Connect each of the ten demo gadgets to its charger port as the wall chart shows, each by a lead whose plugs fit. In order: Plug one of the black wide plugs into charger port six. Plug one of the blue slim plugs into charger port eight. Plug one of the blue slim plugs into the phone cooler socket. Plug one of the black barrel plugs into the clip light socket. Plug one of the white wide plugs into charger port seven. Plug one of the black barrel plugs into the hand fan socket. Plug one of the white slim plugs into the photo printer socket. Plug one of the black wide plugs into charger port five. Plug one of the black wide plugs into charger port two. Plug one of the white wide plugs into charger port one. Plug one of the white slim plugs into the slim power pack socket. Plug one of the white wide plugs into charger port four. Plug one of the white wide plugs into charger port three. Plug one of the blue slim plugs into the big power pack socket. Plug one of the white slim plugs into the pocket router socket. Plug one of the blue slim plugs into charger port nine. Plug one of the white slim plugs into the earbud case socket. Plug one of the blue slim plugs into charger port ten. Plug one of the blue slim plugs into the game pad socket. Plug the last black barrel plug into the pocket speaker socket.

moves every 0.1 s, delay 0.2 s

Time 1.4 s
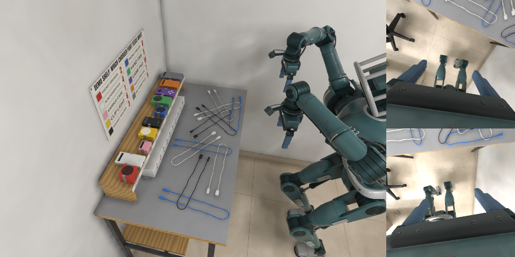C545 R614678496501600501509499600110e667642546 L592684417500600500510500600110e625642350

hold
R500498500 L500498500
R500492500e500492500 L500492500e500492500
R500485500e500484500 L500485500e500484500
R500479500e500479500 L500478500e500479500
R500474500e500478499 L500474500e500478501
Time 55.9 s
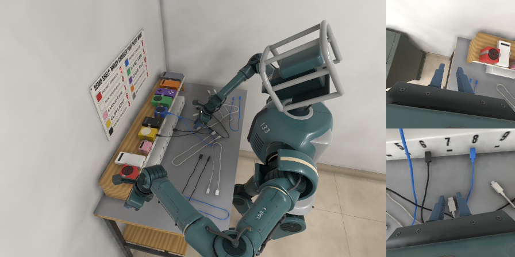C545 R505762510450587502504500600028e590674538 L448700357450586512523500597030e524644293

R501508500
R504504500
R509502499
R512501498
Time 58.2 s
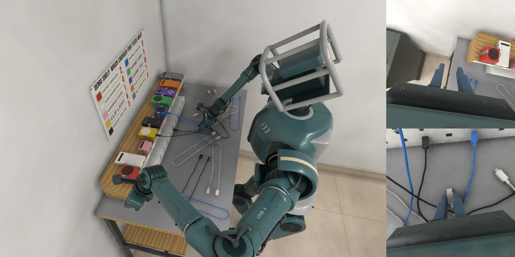C545 R512765508449586501503501600015e594675538 L448700357450586512523500597030e524644293

R499500500500500500507
hold
hold
R500501501
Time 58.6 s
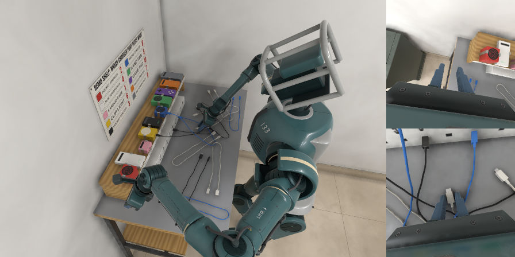C545 R512765508450586501503501600022e594675538 L448700357450586512523500597030e524644293

R503502502501500500500
R504503502501500499500
R504503502
hold
hold
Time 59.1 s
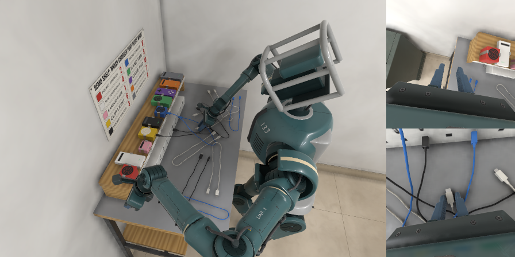C545 R512765508449586501503501600022e594674538 L448700356450586512523500597030e524644293

hold
R503503501501500499478
hold
R503503502
hold
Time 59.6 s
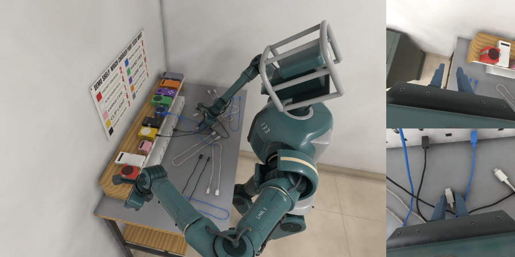C545 R513765508449586501503501600016e594675538 L448700356450586512523500597030e524644293

hold
hold
hold
R487496502
R472490502
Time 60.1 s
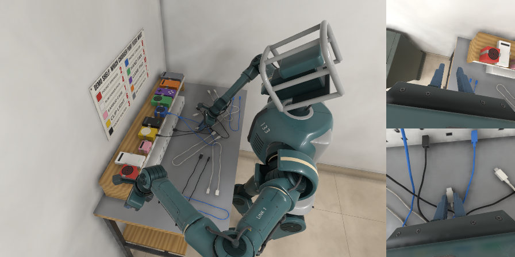C545 R513765508449586501503501600015e594674538 L448700356450586512523500597030e524644293

R461482500
R463477500
R473464500500501500500
R484452500
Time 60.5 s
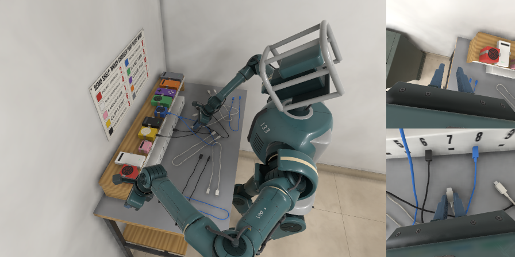C545 R501760509450587502503500600015e586674538 L448700357450586512523500597030e524644293

R493444499
R498442499500501501500
R507451503500507504500
R514468508501513507500
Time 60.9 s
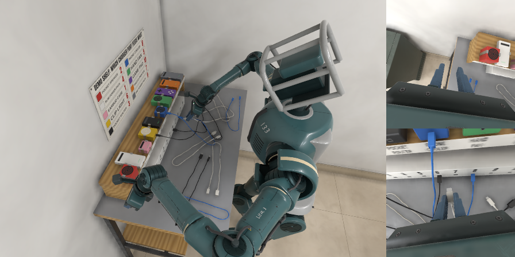C545 R495740509450587502504500600015e588668539 L448700357450586512523500597030e524644293

R515503510501513507500
R511535508501509505500
R502548505501505503500e491509499
R493544503
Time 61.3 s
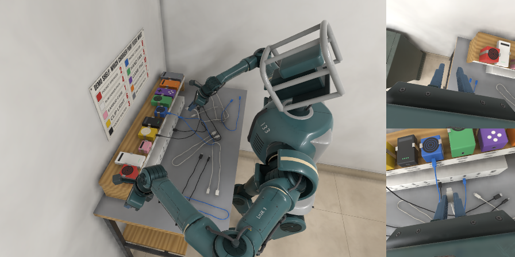C545 R500733512444582511519500598015e595668539 L448700356450586512523500597030e524644293

R486537504500501500500
R484535504
R482530502
R482526499
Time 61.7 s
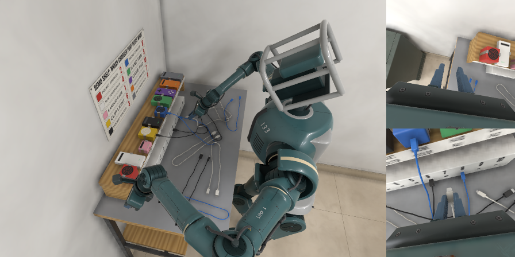C545 R497750513443581514523500597015e586673538 L448700356450586512523500597030e524644293

R481520499
R482515501
R489508502
hold
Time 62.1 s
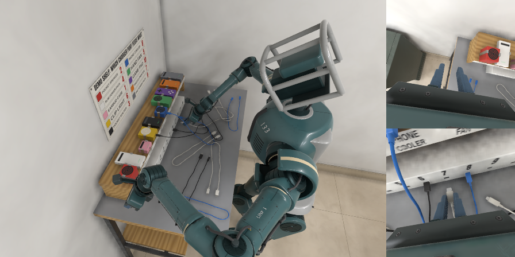C545 R488761513443581514523500597015e577678535 L448700357450586512523500597030e524644293

hold
hold
hold
hold
hold
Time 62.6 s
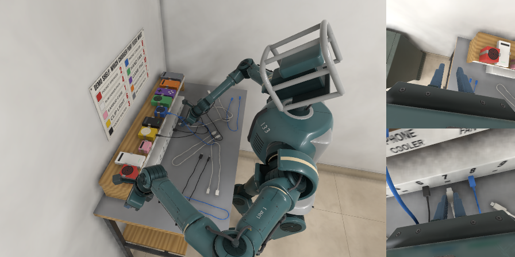C545 R487762514443581514523500597015e577679534 L448700357450586512523500597030e524644293

R496499500500499501500
R492498501500498502500
R491498501
R493499502
R495500501
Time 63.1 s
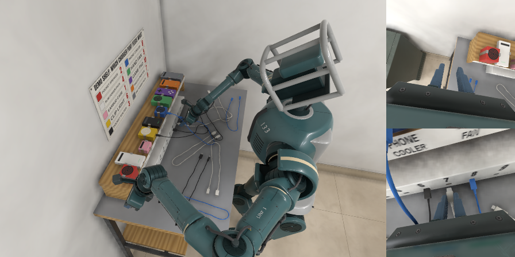C545 R484761514442580513521500598015e576679534 L448700357450586512523500597030e524644293

R496500501
R495500501
R494500502
R491500502
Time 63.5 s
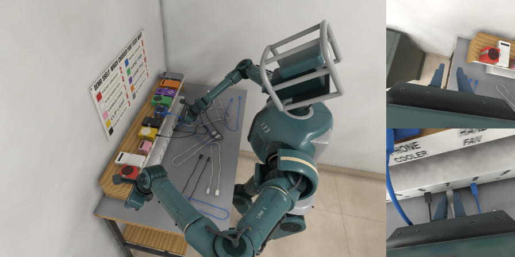C545 R483761515442580513521500598015e574679534 L448700357450586512523500597030e524644293

R490500502
R489500502
R488500502
hold
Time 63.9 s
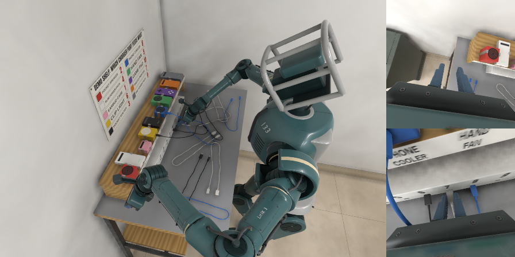C545 R481761515442581513521500598015e573679533 L449699356450586512523500597030e524644293

hold
hold
R497500500
R501500499
R502500498
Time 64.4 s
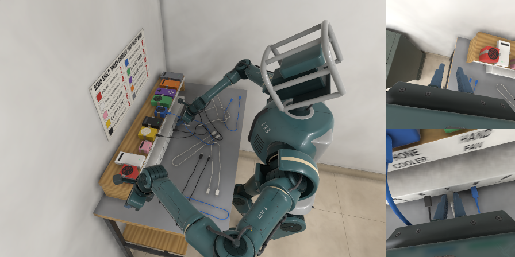C545 R481761515443581513522500598015e573679533 L448700356450586512523500597030e524644293

R502500498500500501500
hold
hold
R500500500500500500500
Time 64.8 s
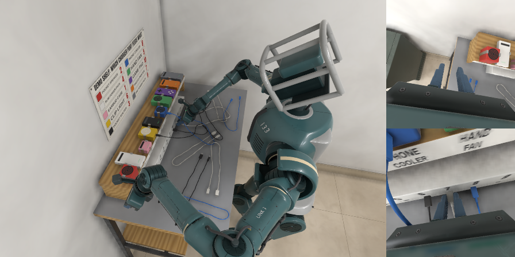C545 R481761515441580513522500598015e573679533 L448700357450586512523500597030e524644293

hold
hold
hold
R501500500500500500513
hold
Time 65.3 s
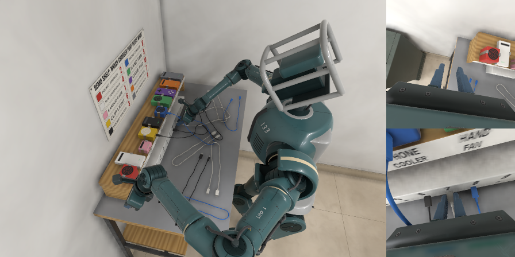C545 R481761515441580513522500598015e573679533 L448700357450586512523500597030e524644293

hold
hold
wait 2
R507486498
R514472497
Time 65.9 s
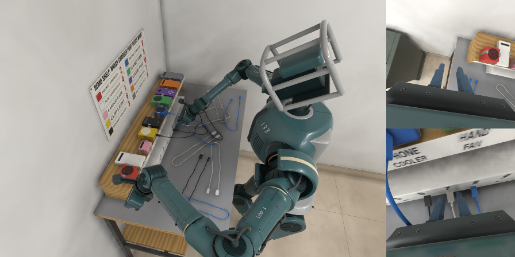C545 R481761515441580513522500598028e573679533 L448700357450586512523500597030e524644293

R518461503499501499500
R518457511499503498500
R519453521499506496500
R522454529498509494500
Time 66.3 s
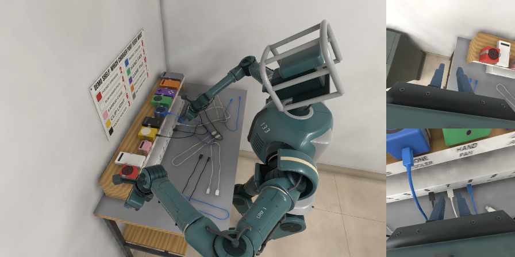C545 R487749516442580514523500597028e583672537 L448700357450586512523500597030e524644293

R527463537496515492500
R531474542495521489500
R534487546493526487500
R535499547491528486500
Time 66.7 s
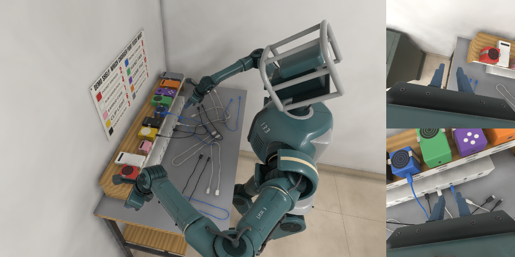C545 R497732529453586520539501592028e594665539 L448700357450586512523500597030e524644293

R534513545491525488500
R532525542492520491500
R528537537494514494500
R523544531496509496500
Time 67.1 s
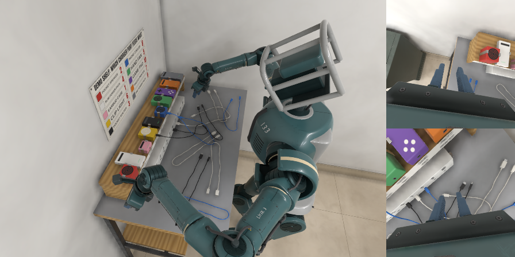C545 R511733548477595521570501572028e598665540 L448700357450586512523500597030e524644293

R516543521498505497500
R510538512e490505500
R504533505500501500500
R501528502
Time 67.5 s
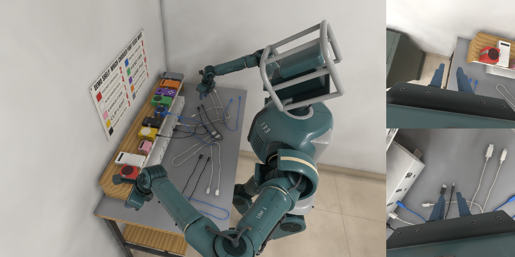C545 R519751559485597518578500563028e596668539 L448700357450586512523500597030e524644293

R501518500
hold
hold
hold
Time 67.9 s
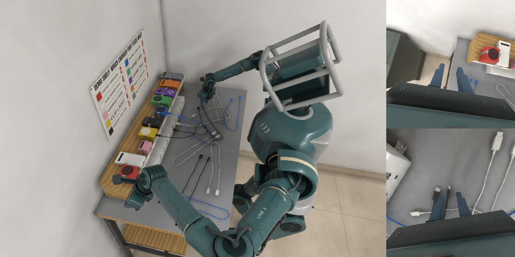C545 R520761560485597518578500562028e593670539 L448700357450586512523500597030e524644293

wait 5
R499500500
hold
hold
hold
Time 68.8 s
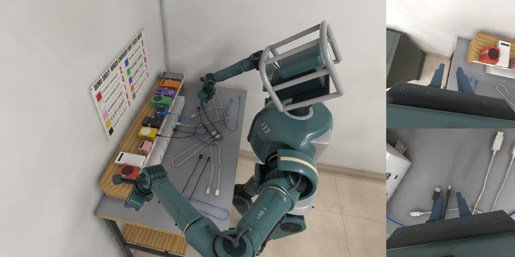C545 R520761560485597518578500562028e593670539 L448700357450586512523500597030e524644293

R499501500500507500496
R498503500500514500500
R497504500501519500500
R497503500501522500500
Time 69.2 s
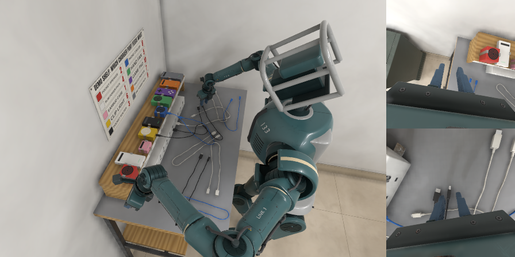C545 R520761560487597520584500554024e592670539 L448700357450586512523500597030e524644293

R497502500501519500500
R498503501500514500500
R500506500500508500500
R500509500
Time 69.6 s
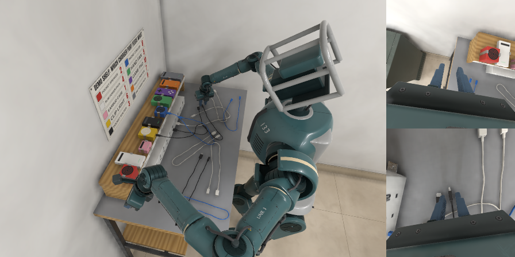C545 R518762560493597523595500530024e587672538 L448700357450586512523500597030e524644293

R500509500
R500507500
R500506500
R499504500500500500476
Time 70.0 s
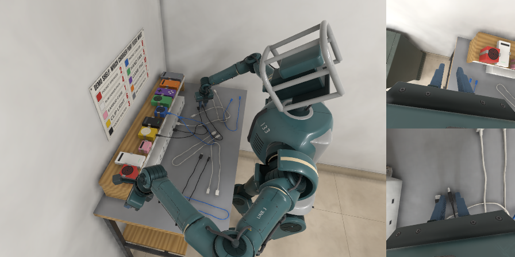C545 R518766560494597523596500527024e586673538 L448700357450586512523500597030e524644293

R499503500
hold
R503503501
hold
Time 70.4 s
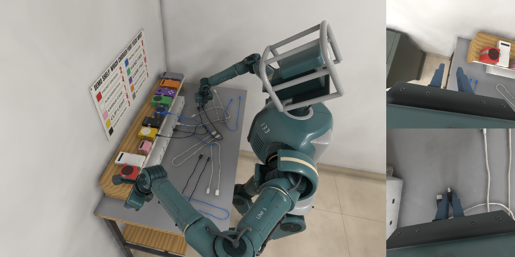C545 R517766560493597523596500527009e585673537 L448700356450586512523500597030e524644293

hold
R506494500500489499500
R509483498500479499500
R510471496500472500500
R510463493500472499500
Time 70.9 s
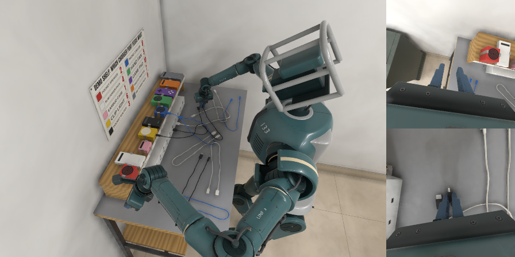C545 R519764560491597523593500537009e590671538 L448700357450586512523500597030e524644293

R508454487500481499500
R504446481499491500500
R503442478
R503442478
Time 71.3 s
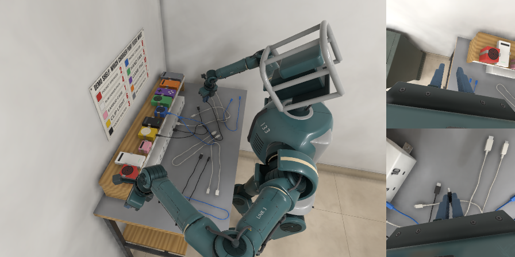C545 R523747556485597519576499565009e603666539 L448700357450586512523500597030e524644293

R502442478500500499500
R500442477500499499500
R490448473500493500500
R477458471499487500500
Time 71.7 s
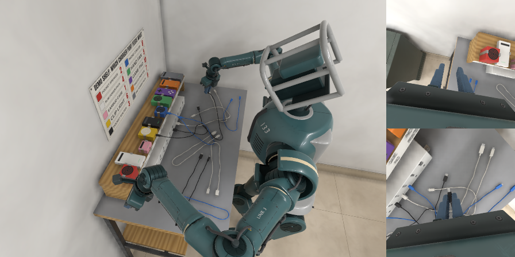C545 R524723547484597519574499567009e608663539 L448700357450586512523500597030e524644293

R462476470499480499500e464493502
R453495472500475499500e457493500 Le500496500
R451517475501474501500
R454532478501477502500
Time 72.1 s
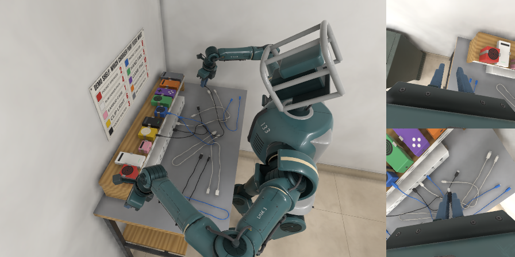C545 R513708535481597514557499582009e595660540 L448699357450586512523500597030e524643293

R461543483500481502500
R466547488500485502500
R471542495500491502500
R472531500501496502500
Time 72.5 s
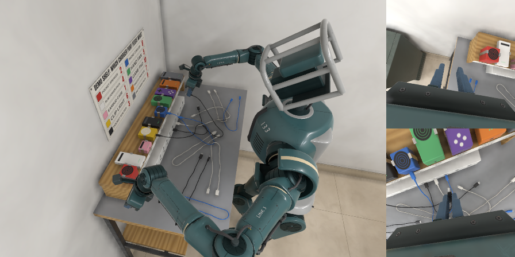C545 R495722526476597508529499596009e580664537 L448700357450586512523500597030e524643293

R474521505
R476514506500500500500
R485507504
hold
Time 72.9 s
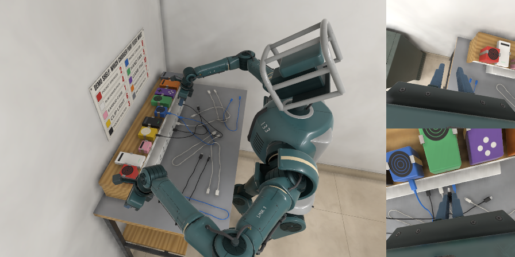C545 R483734526474596507523499597009e570668534 L448700357450586512523500597030e524643293

hold
R501500501
hold
hold
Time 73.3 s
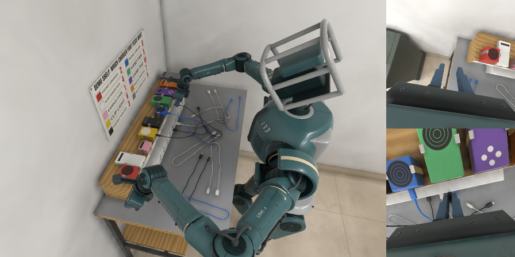C545 R480735527474596507523499597009e569669533 L448700357450586512523500597030e524643293

hold
R496498503499501499500
R493497505498503497500
R492497504
R494499502
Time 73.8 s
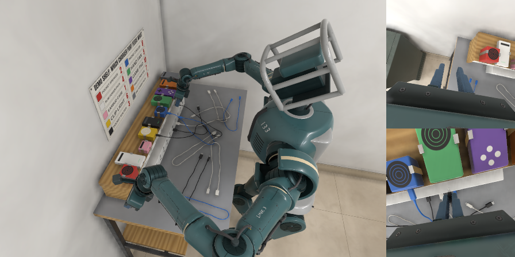C545 R479734528475597506524500597009e566669532 L448700357450586512523500597030e524643293

R495500501
R495500501
R495500501
R494500502
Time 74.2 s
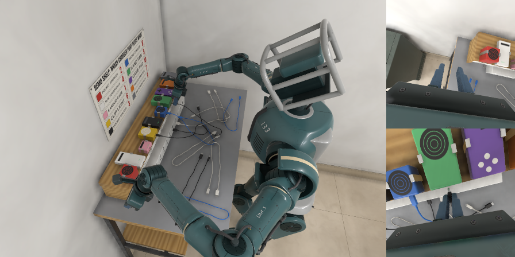C545 R477734529477597506525501597009e564669531 L448700357450586512523500597030e524643293

R492500502e492497496
R489500503
R488501504
R490502504
